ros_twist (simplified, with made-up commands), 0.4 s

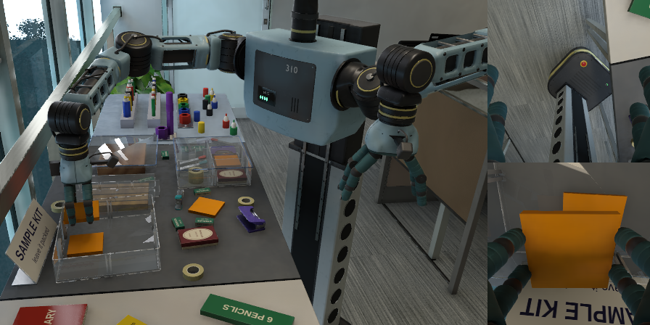R 582 -173 888, 0 -1 -100, 44 90 -1, 71, tips 19 -42 131, 19 45 131, -19 44 131, -19 -43 131. L 273 391 1063, 0 0 -100, 67 -74 0, 112, tips 19 66 131, 19 -66 131, -19 -66 131, -19 66 131. Base. Camera 964 740 1451, -64 -65 -42, -73 69 4

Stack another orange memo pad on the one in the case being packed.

right_twist: {linear: {x: 0.013, y: 0.031, z: -0.045}, angular: {x: 0.00, y: 0.01, z: -0.06}}
right_gripper: {position: 0.056}
right_thumb: {thumb_x: 0.000, thumb_y: 0.000, thumb_z: 0.000}
right_index: {index_x: 0.000, index_y: 0.000, index_z: 0.000}
right_middle: {middle_x: 0.000, middle_y: 0.000, middle_z: 0.000}
right_ring: {ring_x: 0.000, ring_y: 0.000, ring_z: 0.000}
left_twist: {linear: {x: 0.000, y: 0.001, z: 0.000}, angular: {x: 0.00, y: 0.00, z: 0.00}}
left_gripper: {position: 0.112}
left_thumb: {thumb_x: 0.000, thumb_y: 0.000, thumb_z: 0.000}
left_index: {index_x: 0.000, index_y: 0.000, index_z: 0.000}
left_middle: {middle_x: 0.000, middle_y: 0.000, middle_z: 0.000}
left_ring: {ring_x: 0.000, ring_y: 0.000, ring_z: 0.000}
cmd_vel: {linear: {x: 0.000, y: 0.000}, angular: {z: 0.000}}
